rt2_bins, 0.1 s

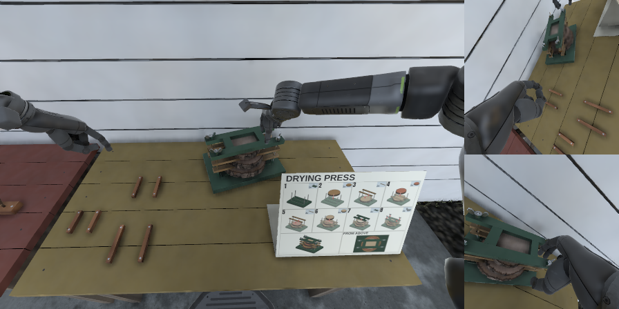R 566 -140 256, 0 0 -100, 100 -6 0, 49, tips 15 15 124, 24 79 125, 6 79 125, -10 40 66, -21 39 59. L 400 372 337, -17 12 -98, -80 56 21, 0, tips 33 -78 94, 28 -110 121, 5 -40 64, -10 -37 59, -22 -37 55. Base. Camera 72 -1 684, 68 -3 -73, -4 -100 0

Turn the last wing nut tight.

0 133 122 126 128 129 152 125 128 128 128 128 128 128 128 128 128 128 128 128 128 128 128 128 128 128 128 128 128 255 128 128 128 128 128 128 128 128 128 128 128 128 128 128 128 128 128 128
